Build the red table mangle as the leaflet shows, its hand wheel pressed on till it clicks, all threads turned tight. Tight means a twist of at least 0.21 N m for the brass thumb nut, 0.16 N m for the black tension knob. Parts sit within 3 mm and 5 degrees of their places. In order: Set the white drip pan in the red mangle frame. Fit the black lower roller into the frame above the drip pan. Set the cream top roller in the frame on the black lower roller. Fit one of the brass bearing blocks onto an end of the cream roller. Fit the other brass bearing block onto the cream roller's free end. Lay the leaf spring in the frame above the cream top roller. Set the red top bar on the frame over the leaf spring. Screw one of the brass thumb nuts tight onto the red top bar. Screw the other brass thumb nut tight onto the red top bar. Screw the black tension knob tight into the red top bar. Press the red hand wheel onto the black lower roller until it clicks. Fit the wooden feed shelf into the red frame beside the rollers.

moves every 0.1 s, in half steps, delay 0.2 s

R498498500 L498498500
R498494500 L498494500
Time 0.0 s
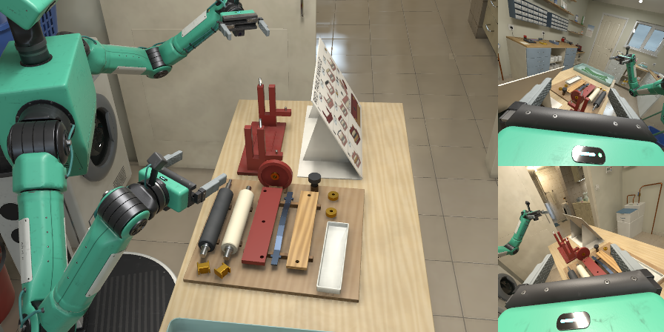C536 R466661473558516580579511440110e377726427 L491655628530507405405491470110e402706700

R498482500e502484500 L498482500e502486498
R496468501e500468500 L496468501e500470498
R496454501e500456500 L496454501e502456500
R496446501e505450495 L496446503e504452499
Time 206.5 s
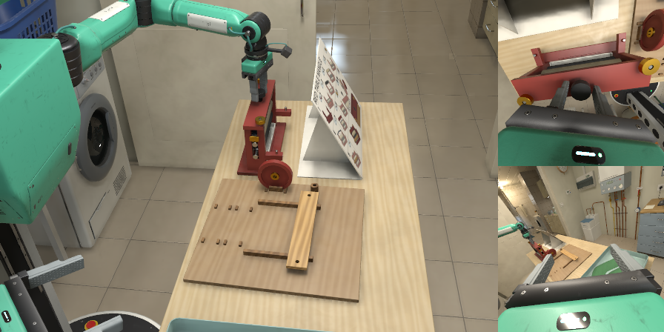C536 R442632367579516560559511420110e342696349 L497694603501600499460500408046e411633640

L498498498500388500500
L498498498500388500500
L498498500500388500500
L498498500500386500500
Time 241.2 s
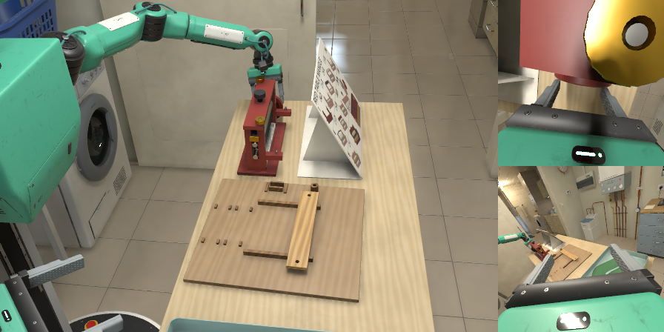C536 R442632367579516560559511420110e342696349 L506728646510596474403515517078e415644638

L497496490
L497496490
L496498488
L498498484
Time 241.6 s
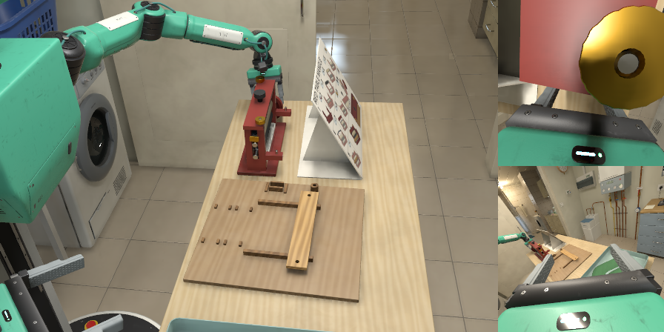C536 R442632367579516560559511420110e342696349 L505728645510596474403514517078e414643638

L497498482
L499496480
L498496476
L498496474
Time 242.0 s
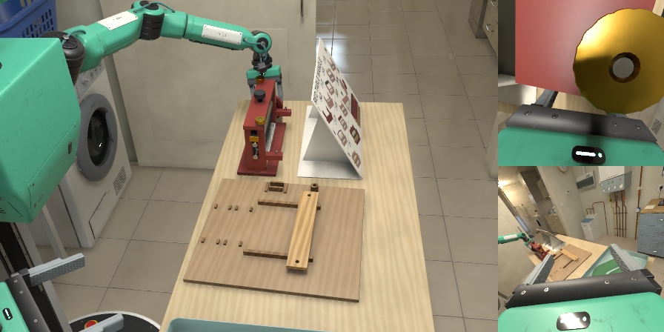C536 R442632368579516560559511420110e342696349 L505728645510596475402514517078e413643639

L498498472
L497498470
L497498468
L497496464
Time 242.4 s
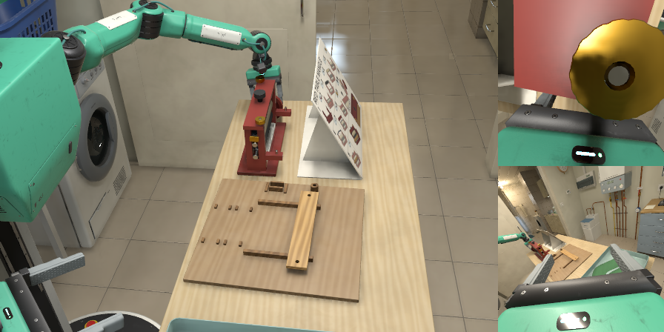C536 R442632368579516560559511420110e342696350 L505728644510597476402514517078e413642639

L498496464
L497494496500500500500
hold
L497494494
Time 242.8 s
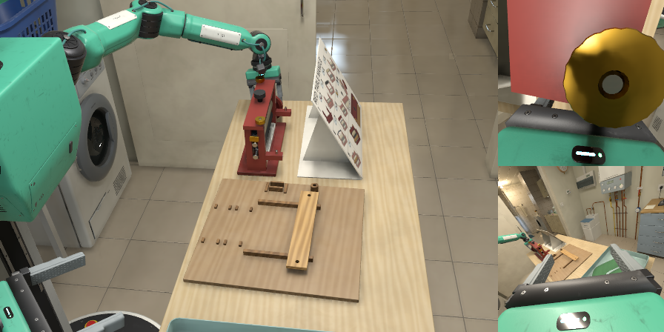C536 R442632368579516560559511420110e342696350 L505728644510597478403514518078e412642639

hold
hold
hold
L502496498494500499500
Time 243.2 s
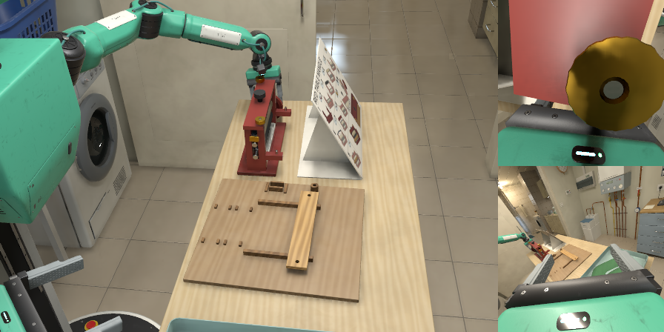C536 R442632367579516560559511420110e342696349 L505728644510597479403514518078e413642639

L504498501492500499500
L505498507490498500500
L505500509492498501532
hold
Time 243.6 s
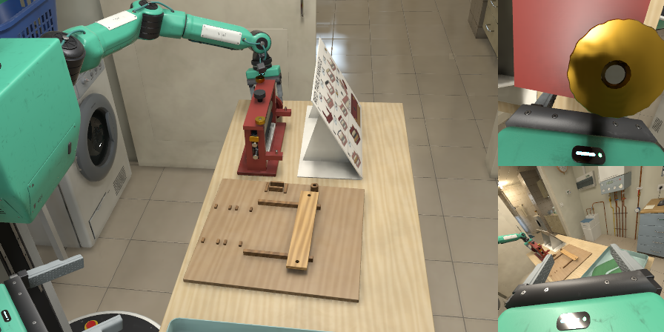C536 R442632367579516560559511420110e342696349 L505727645510596476403515518078e413643638

L500496502498500500500
hold
L497496496
L496498486
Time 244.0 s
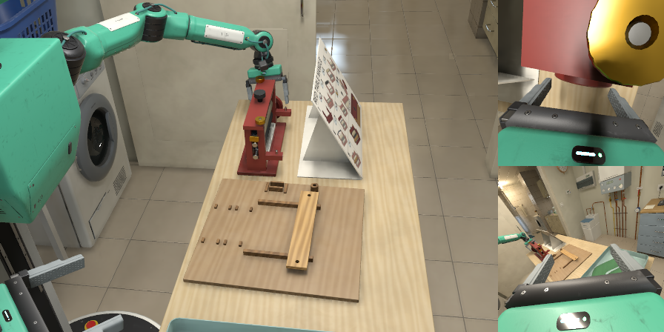C536 R442632367579516560559511420110e342696349 L506728646510595472402515516110e416644637

L494498477
L493498471
L491496471
L493496481
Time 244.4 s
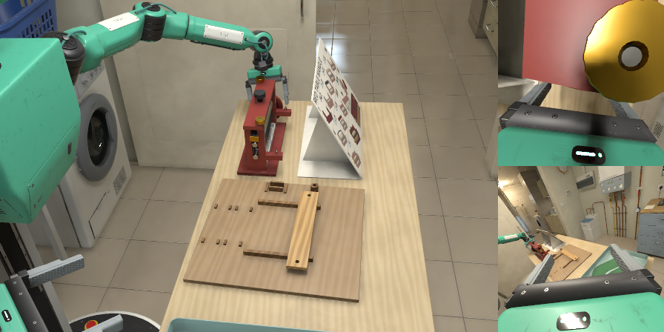C536 R442632367579516560559511420110e342696349 L506728644510595472403515516110e415644638

L497498492
hold
L500498500500500500478
hold
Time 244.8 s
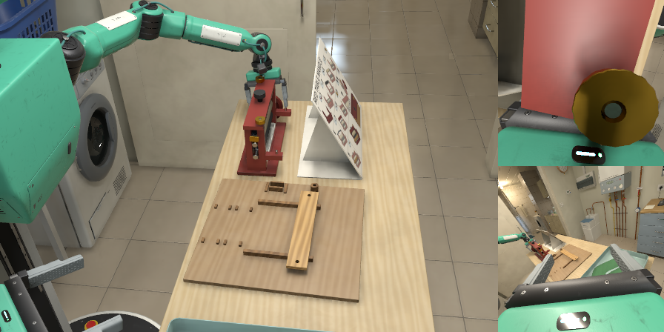C536 R442632367579516560559511420110e342696349 L505727640510595472402515516110e413643639

L498496498
hold
hold
hold
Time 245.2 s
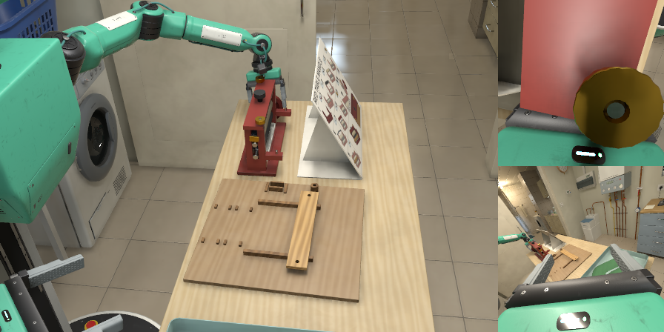C536 R442632367579516560559511420110e342696349 L505728640510595472402515517099e413643639

L498496500
L498496502
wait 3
L500496502500500500511
L500494502
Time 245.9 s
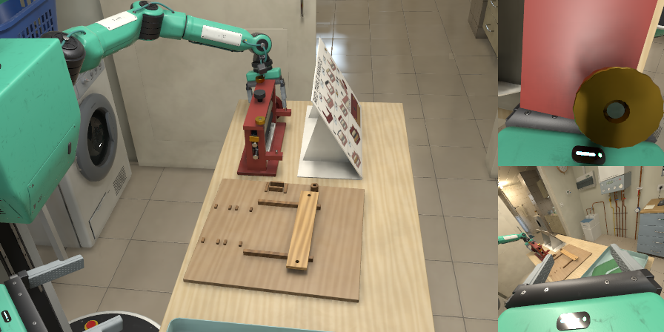C536 R442632367579516560559511420110e342696349 L505728640510596472402515517099e413643639

hold
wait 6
L496498501
hold
hold
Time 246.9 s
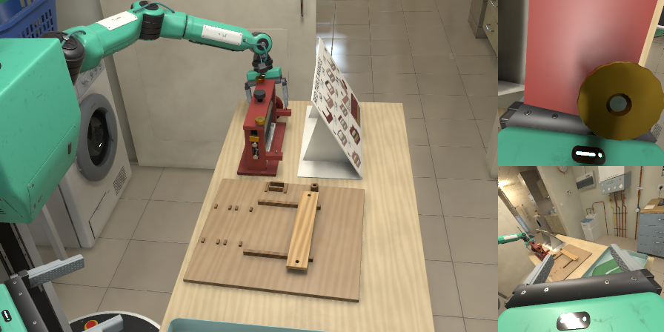C536 R442632367579516560559511420110e342696349 L505727640510596472402515516110e413643638

hold
L502494516
L505486534
L504464538
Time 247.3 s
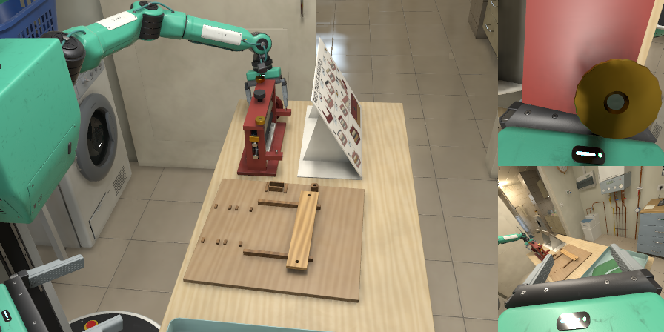C536 R442632367579516560559511420110e342696349 L505727641509596472402515517110e413643639

L503440530
L500412516
L498394502
L497386494502498500500
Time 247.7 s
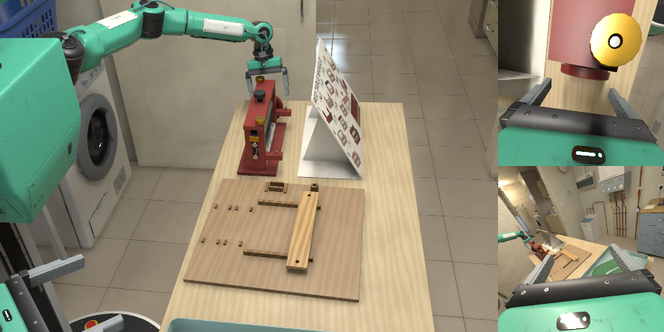C536 R442632367579516560559511420110e342696349 L506716648510595472402515516110e413641639

L500388488502494502497
L502392471505484503500
L505402451507472507496
L507422428513460508500
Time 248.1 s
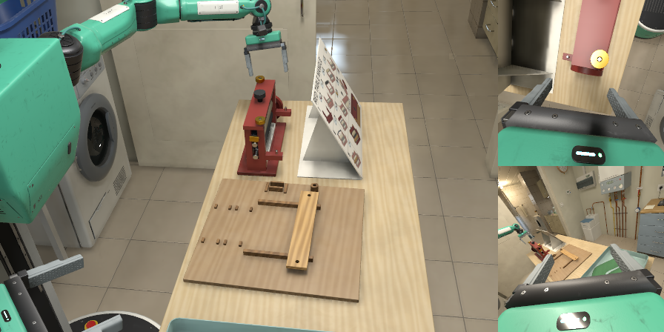C536 R442632367579516560559511420110e342696349 L506695646510596474402514514107e410636640

L511442411516450510495
L513462399518442509500
L514476395519438505495e535498489
L514486393521436503500e542500483
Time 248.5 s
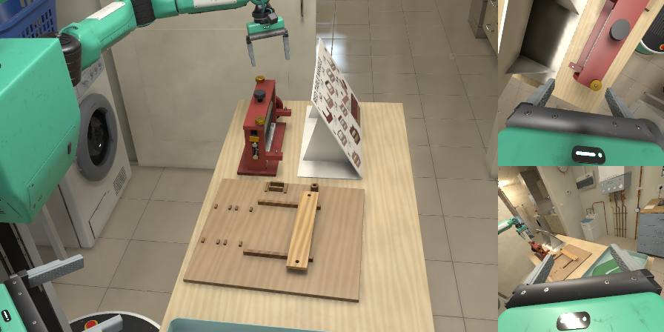C536 R442632367579516560559511420110e342696349 L508681631510599486402508484098e409633641

L512488395520434501494e551502478
L512490391520434497500
L512492393519436493495
L512498393519436491500
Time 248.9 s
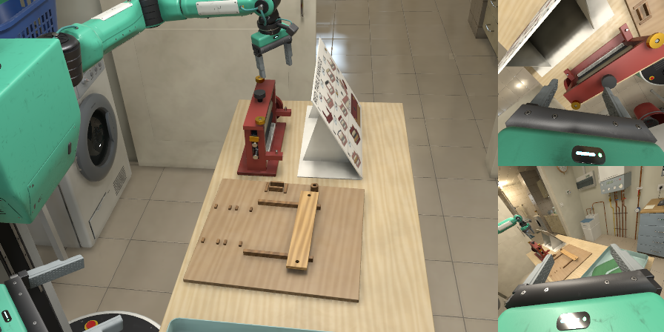C536 R442632367579516560559511420110e342696349 L511678609510599506419512442087e417633638

L512502393521436489495
L512508393520436487500
L512514393520438483496
L512520395521440479500e587504422
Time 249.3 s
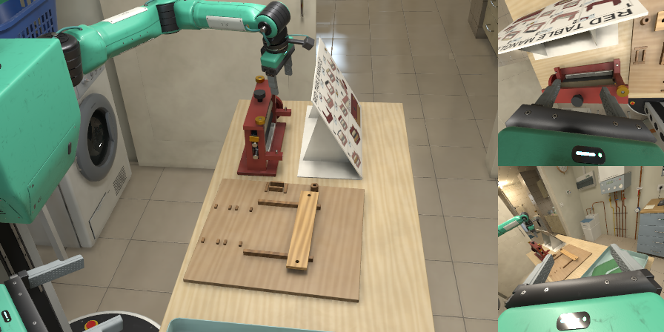C536 R442632367579516560559511420110e342696349 L514678586509596525454527415077e432636629

L513524397521442477495e583486419
L513528399520444475500e581470411
Re502498498 L509534401520446475495e578464401
L509538401520448471500e575464393
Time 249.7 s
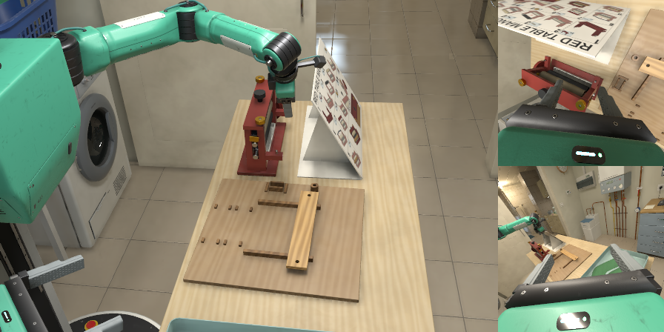C536 R442632367579516560559511420110e342696349 L518682564509590543498543410068e450636614

Re502496498 L511540403517450469497e569468382
Re500500500 L510546405517452467500e561472371
L510548405519454467500e555474358
L510548407519456465500e546482349
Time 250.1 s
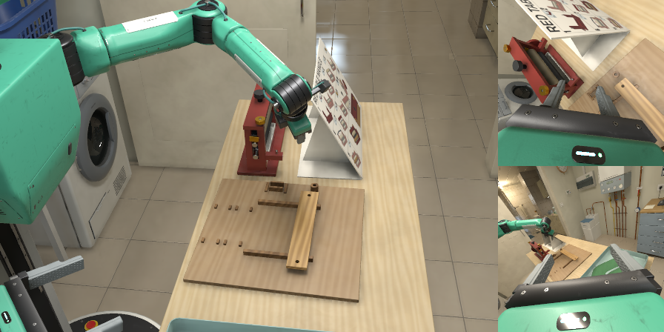C536 R442632367579516560559511420110e342696349 L520693541507580560545552427060e468628586

L512546407519458463500e535496343
L510548407520460458500e523524345
L510548407520462458500
L509546416516466461500
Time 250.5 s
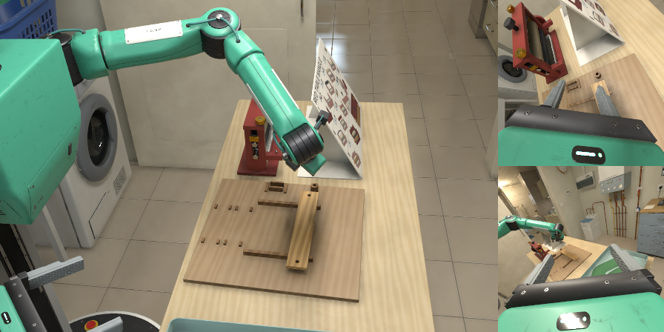C536 R442632367579516560559511420110e342696349 L523702524505569572573546450060e475625562

L507544426515472465500
L504540449512480474500
L501538469507488483500
L500532488
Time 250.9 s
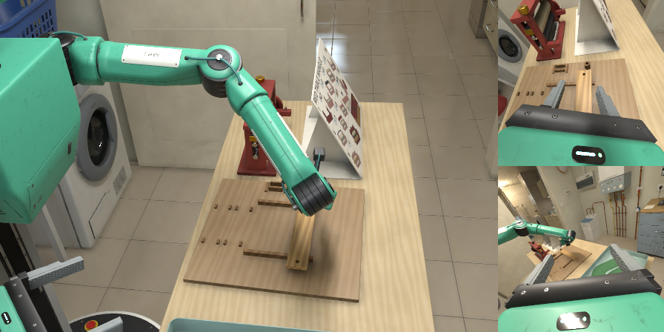C536 R442632367579516560559511420110e342696350 L525711506504558581592529475060e475637534

L497526496501498496500
L498518500
L498514500
L500508500
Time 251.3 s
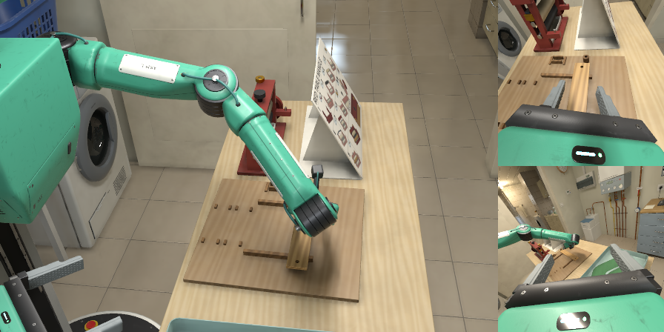C536 R442632367579516560559511420110e342696350 L525718503504556583595524480060e473645524

L498506502
hold
hold
hold
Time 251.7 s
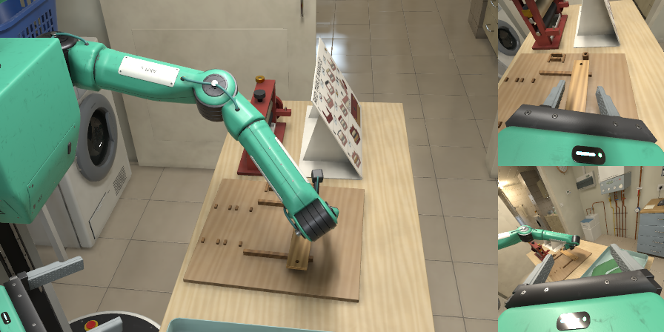C536 R442632367579516560559511420110e342696350 L526720503504556583595524480060e472647523

L498498502
hold
L494508503
L491524505
L485544508
L483558509
